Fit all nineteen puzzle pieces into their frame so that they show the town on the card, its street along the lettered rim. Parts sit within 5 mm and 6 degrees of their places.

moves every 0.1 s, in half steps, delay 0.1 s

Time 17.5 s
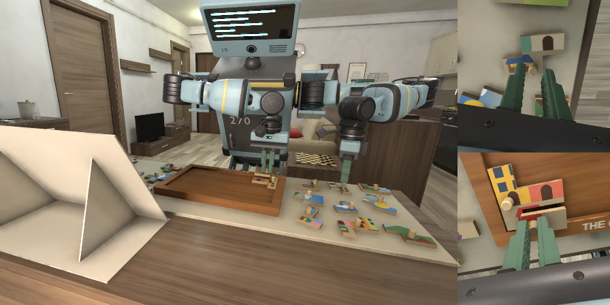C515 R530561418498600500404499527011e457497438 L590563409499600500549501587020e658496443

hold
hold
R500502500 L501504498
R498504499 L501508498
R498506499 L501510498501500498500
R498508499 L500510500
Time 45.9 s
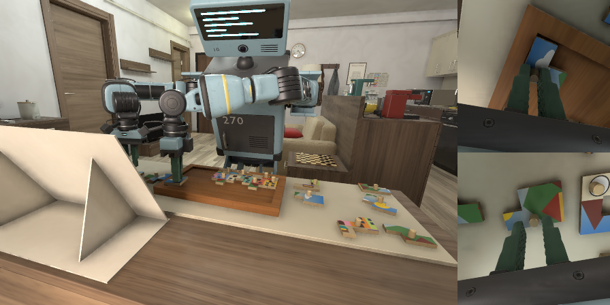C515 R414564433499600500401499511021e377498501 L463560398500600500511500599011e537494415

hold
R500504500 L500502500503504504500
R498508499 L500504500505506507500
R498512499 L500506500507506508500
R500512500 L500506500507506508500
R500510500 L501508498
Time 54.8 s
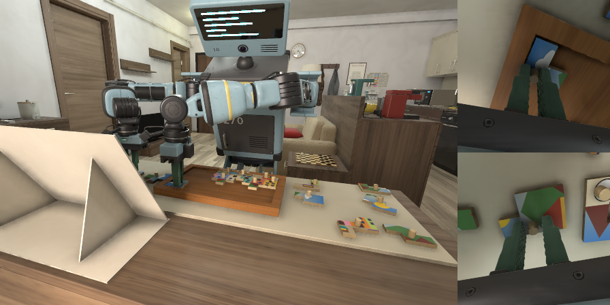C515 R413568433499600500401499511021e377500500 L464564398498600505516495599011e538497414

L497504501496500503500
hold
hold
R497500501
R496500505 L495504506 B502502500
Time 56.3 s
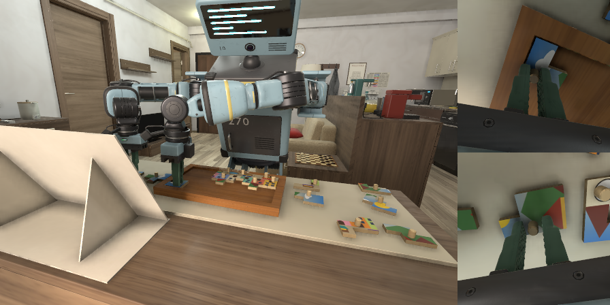C515 R413568433499600500401499511021e381500502 L463564398497600503516497599011e540497410

L500500500
hold
hold
hold
R500500500500500500479 L499500502500500500510
L500500500500500500509
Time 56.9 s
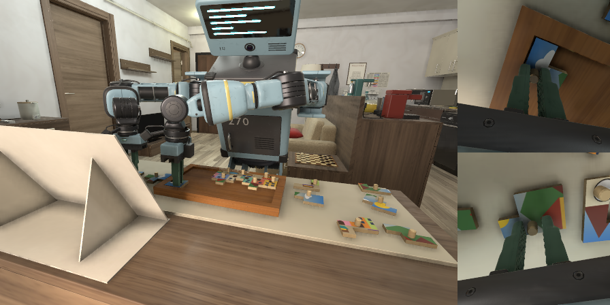C515 R413568434499600500401499511015e381500502 L463564399497600503516497599020e539497410

L500500500
hold
hold
R500484500 L500488500
R500458500 L500468500
R510444498500504500500 L512460499
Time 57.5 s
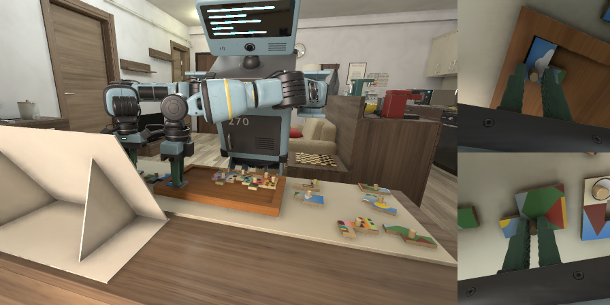C515 R413564433499600500401499511011e381499503 L463561399497600503516497599020e540496410

R526444492500510500500 L532470498500502500500
R551458482500520500500 L560480491
R573472473502532501500 L587486489498504499500
R589486467502538501500e518488420 L608488488498504499500
R600490464500542500500e529486407 L621490487500504500500
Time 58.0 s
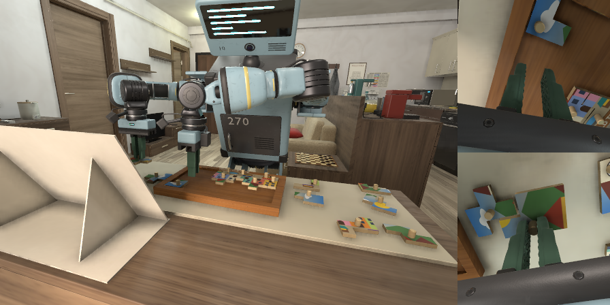C515 R428554428498600500406498533011e383496490 L481555397497600502519499598020e559490401

R603492461500544500500e534486406 L627492486501504498500
R603494461500546500500e544486404 L628494484499504497500
R602496463500546500500 L627496486499504497500
R603496461498546499500 L629494486499506497500
R604498464498546499500 L629500486e623496512
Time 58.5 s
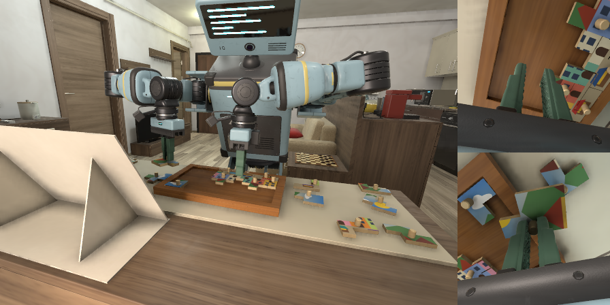C515 R456553418498600501427498569011e396493464 L515553394498600501523500597020e592486398

R602498463498546499500 L625498485499504497500e618494521
R603498461500546500500 L627500486499506497500e619502530
R603500461500544500500 L627500486e616502540
R605504462498544499500 L626504487501504498500
R603502461497546501500 L626502487500504500500
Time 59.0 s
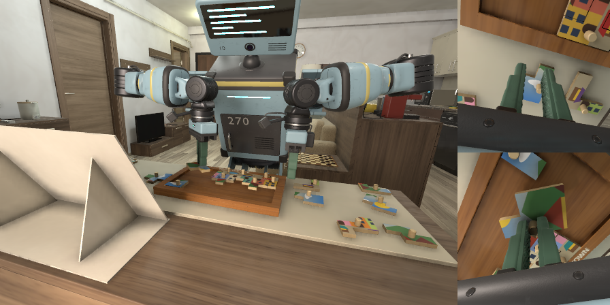C515 R484553407497600501462498593011e418493444 L550553390498600500527501596020e624487407

R602504463497546501500 L626504487500504500500
R604506464498546499500 L627506486499504497500
R603506461498544499500e600500464 L626508487499506497500e582516575
R601506460498544499500e606500469 L624508487501506498500
R595506464498542499500e600506477 L615506487
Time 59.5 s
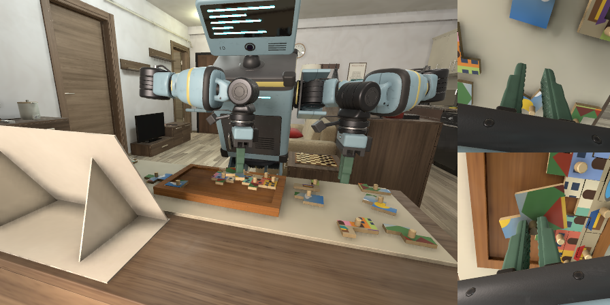C515 R513554397497600501504499600011e446493432 L584555387499600500532501595020e649492427

R581508470498536499500e587506486 L600506490501502498500
R562510477498528499500 L577512493
R544518483498518499500 L554526495498502499500
R523528489498510499500 L530536497
R510532494 L512532497
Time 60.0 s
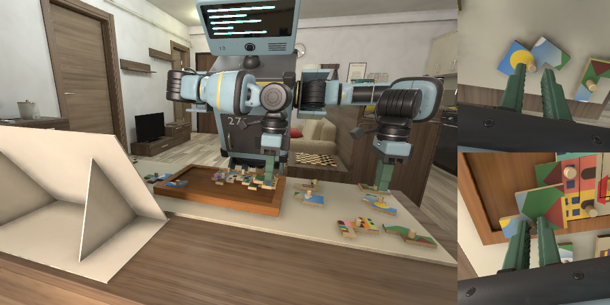C515 R528558392497600501527500596011e463496430 L603560386499600499533501594020e658497439

R499524497 L501520498
R498510499500500500500
hold
hold
R499502502 L500502500
R499504502 L498506499
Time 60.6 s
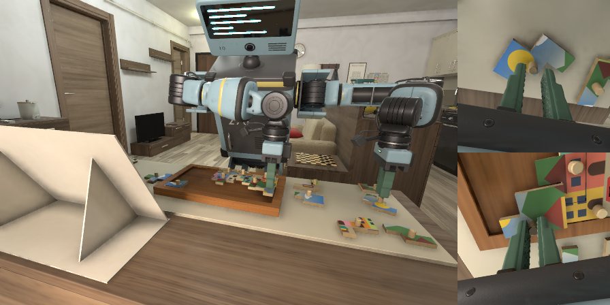C515 R528561391497600500527500596011e463498430 L603563385499600499533501594020e658497439

R500506500501502498500 L498510499501500498500
R500506500 L499510497
R500508500 L501510498
R500510500 L500510500
R500510500 L500512500
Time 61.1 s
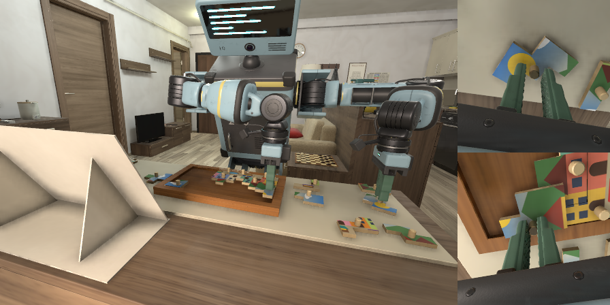C515 R528563391498600501528500596011e463499430 L603565385500600500533500594020e657498438

R500508500 L500512500
R500508500 L500510500
R500506500
hold
hold
R500500500
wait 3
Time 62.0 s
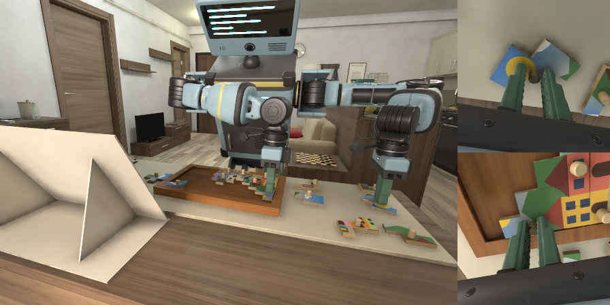C515 R528565391498600501528500596011e463500430 L603567385500600500533500594020e657498437

R500500500500500500510 L500500500500500500480
hold
hold
hold
R500498500 L500498500
R500484500 L500476500
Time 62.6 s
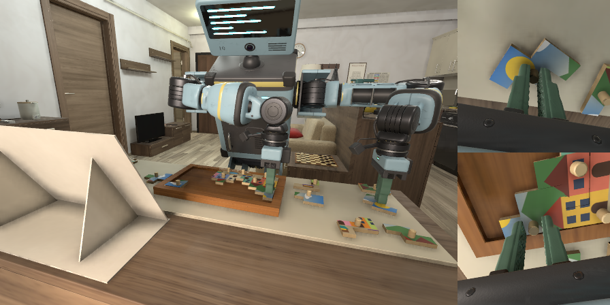C515 R528565391498600501528500596021e463500430 L603567385500600500533500594011e657498437

R498466499 L498452499
R484462506500496500500 L485440499500498500500
R464470514500490500500 L469444500500496500500
R436476522500484500500 L444458502500492500500
R415482530502480501500 L421474502502488501500
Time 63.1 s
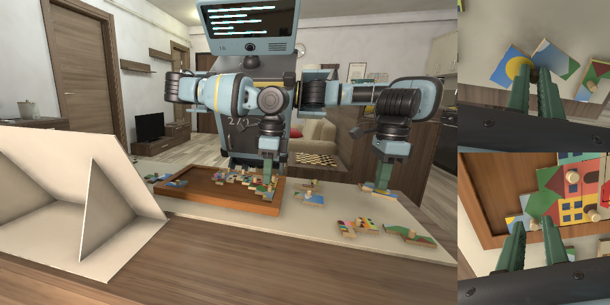C515 R523557393498600500523500597021e454495431 L598555385500600499531501595011e655495434

R399486536503476499500 L406486501502486501500e450478438
R390490540503474499500 L397492502500486500500e443472435
R384494542500472500500 L396494503500486500500
R383496544500472500500 L395494505500486500500
R384496542502472501500e396494559 L396496503499484502500
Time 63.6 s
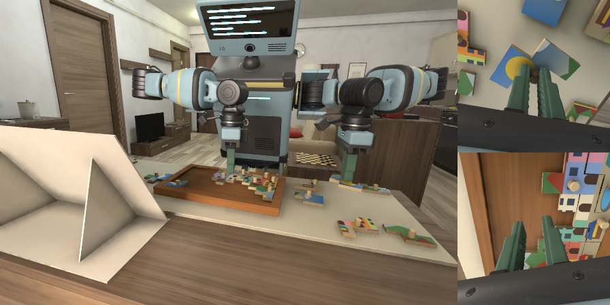C515 R494554403498600500500500600021e424493440 L572552385500600500518500598011e638489417

R386500543502472501500e401494568 L396500503499484502500
R386502543502472501500e406496575 L394502502499486502500
R384506542502472501500 L395504505500486500500
R385508540502472501500 L396508503500484500500
R390510540500474500500 L399510502500486500500
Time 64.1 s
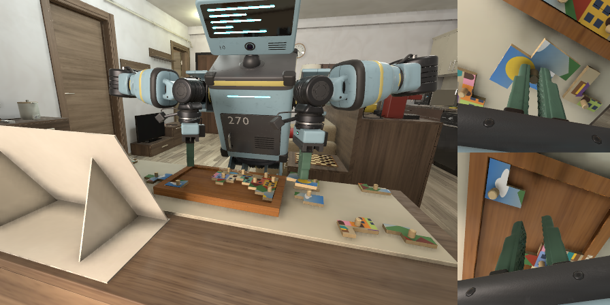C515 R463554415498600501474499596021e399494461 L543552386500600500504500600011e614486403

R400508536500476500500 L410510503499488502500
R414510532502478501500 L423508503499488502500
R436520522502484501500 L444514502499492502500
R459532516500490500500 L462522501500496500500
R479534507e491508518 L480530499500498500500
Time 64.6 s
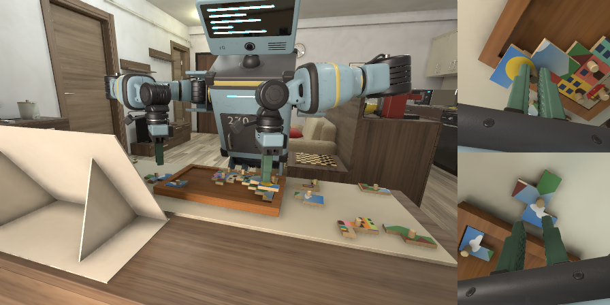C515 R440559423499600501455499590021e387497479 L523555387500600500494500600011e597489398

R493528501 L494532499e490510497
R500516500 L500522500
hold
hold
hold
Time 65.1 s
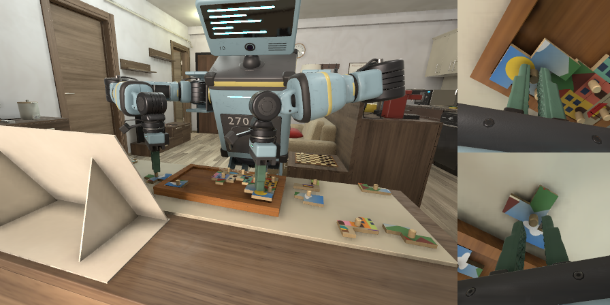C515 R439563424499600501455499589021e387498480 L521560387500600500493500600011e595490398

hold
R501504498 L500502500
R501508498 L497504501
R500512500502500501500 L497506501
R499510502 L500508500501500498500
R500510500 L500510500
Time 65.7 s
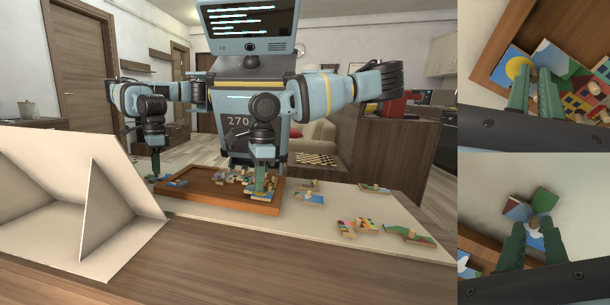C515 R439566424498600501455498589021e387499479 L521562387500600500493500600011e595491397

R500510500 L500510500
R500512500 L500508500
R500510500 L500508500
R500506500
L500502500
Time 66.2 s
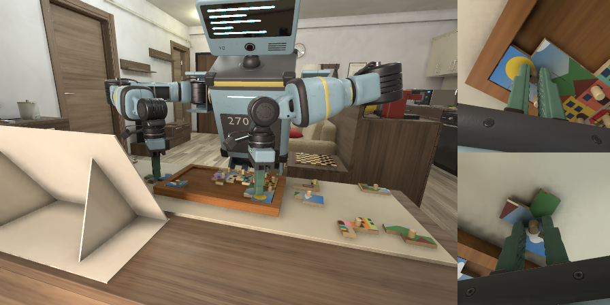C515 R439568424498600502455498589021e388500479 L521564387501600500493500600011e594492397

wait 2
R498500499500500500479 L500502500500500500510
hold
R500500500
hold
R500488500 L500490500
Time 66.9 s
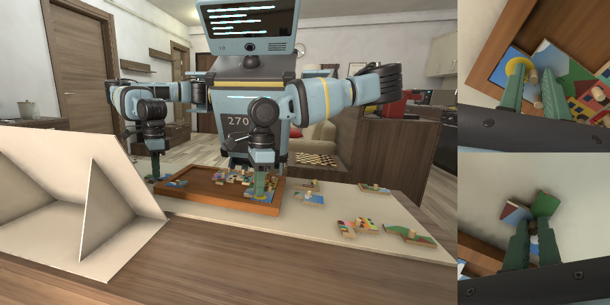C515 R438568424498600502455498589011e388500479 L521564387501600500493500600021e594492397

R500464500 L500470500
R508444497500504500500 L509460495500504500500
R524442492500514500500 L524466487500514500500
R543450481500528500500e522474459 L548476474500528500500
R567466468502544501500e535474437 L573480460502542501500
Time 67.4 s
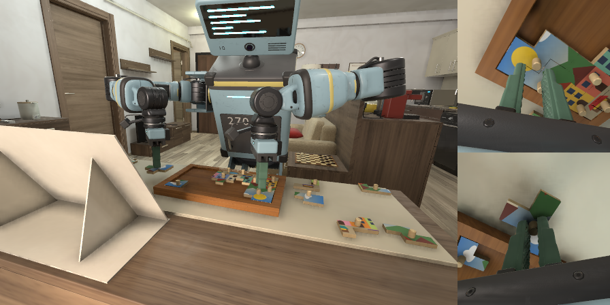C515 R442557422498600501461498592011e389495475 L524557385501600500501500600021e600489398

R586480459502558501500 L591484450502554501500
R598488454499566502500 L603488443499564502500
R600492453499568502500 L607494443499566502500e581502526
R603494452498570499500 L611494440500568500500
R603498452498570499500e582490426 L611496440500568500500
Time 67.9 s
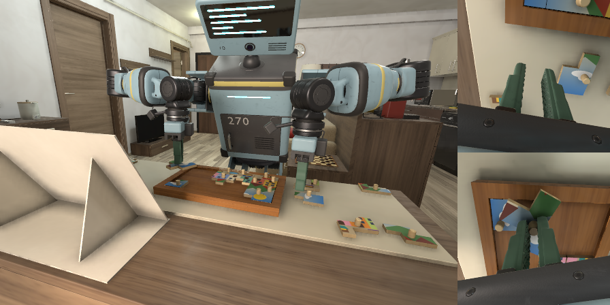C515 R466552411497600503517498599011e407492453 L550553371499600500552500585021e621490405

R601502451497570501500 L610502442498568499500
R604504450497570501500 L611506440498568499500
R603510452498570499500 L610510442500568500500
R596510453498566499500 L605510444500564500500
R584510458498558499500 L592510451498556499500
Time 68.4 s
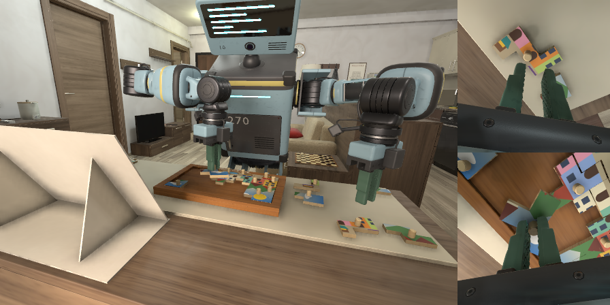C515 R494553398498600502573500568011e432492437 L580554356499600500592501539021e633493412

R567512468498546499500 L572514461498546499500
R546520478498534499500 L549526472499532497500
R527526486500520500500 L530534483499520497500
R512532493500508500500 L512532493
R504528497 L503522499500502500500
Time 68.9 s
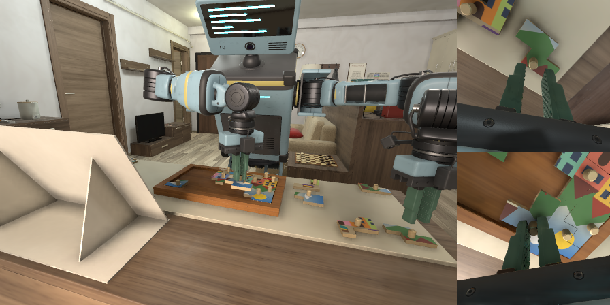C515 R508558391499600502591500541011e444496432 L595561348500600500600500508021e634497413

L498510499
R497502501
hold
hold
L499500502
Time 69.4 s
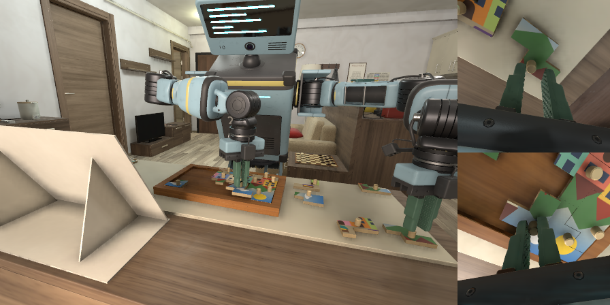C515 R508561391499600502591500541011e444497432 L595563348500600500600500508021e634497413

R499504502498502499500 L497502501498500499500
R499506502 L497504501496500500500
R499508502501500498500 L496504503
R500508500 L496504503498500499500
R500510500500500500500 L498508499e498492499
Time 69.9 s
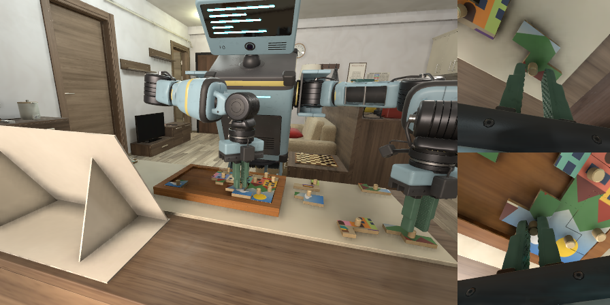C515 R507563391500600502592499540011e443498433 L594564348500600498600500508021e635498413

R500510500e501498498 L498512499e497496501
R500508500 L500510500
R500504500 L500510500
R500504500 L500512500
L500512500
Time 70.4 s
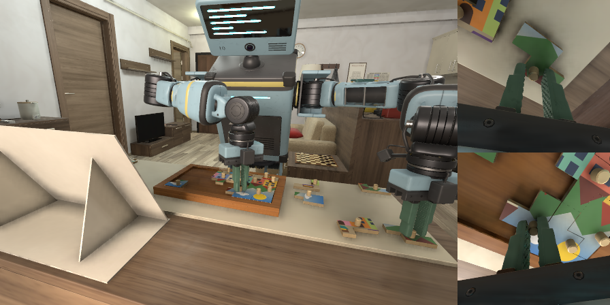C515 R507565391500600501592500540011e444498432 L594567348500600498600500508021e634498413

hold
hold
hold
R500502500500500500510 L500500500500500500479
R500502500500500500509
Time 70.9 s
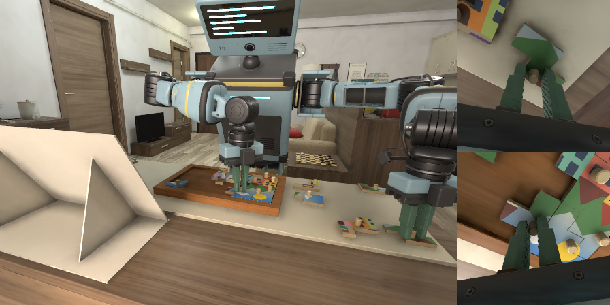C515 R507565391499600501592500540018e444498432 L594568348500600498600500508018e634498413

hold
hold
R500494500 L500492500
R500476500 L500468500
R495462502 L495446502500494500500
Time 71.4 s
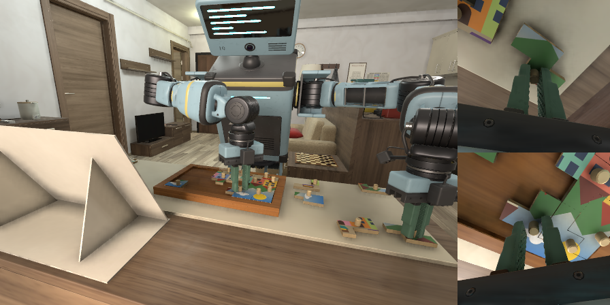C515 R507563391500600502592500540020e443497433 L594565348500600498600500508011e635497413

R478464505 L481438511500482500500
R456474508500498500500 L462446524498468499500
R428480512 L435464538498446499500
R408486516500496500500 L416480550500430500500e482482487
R400490518 L409490556499424502500e477484484
